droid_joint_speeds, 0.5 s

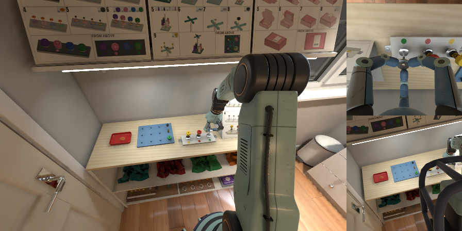R joints 31 26 102 6 45 -79, 419 -255 82, 1 1 -100, 73 69 1, 22, tips 0 -21 132, 16 8 132, -16 9 132. Torso joints 288. Base. Head -25 42. Camera 48 174 666, 67 -31 -67, -42 -91 0

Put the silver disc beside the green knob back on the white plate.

[0.00, 0.02, 0.00, 0.00, -0.02, 0.01, 0.95, 0.000, 0.000, 0.000, 0.000, 0.000, 0.000, 0.000, 0.000, 0.000, 0.000, 0.000, 0.000, 0.000, 0.00, 0.00]
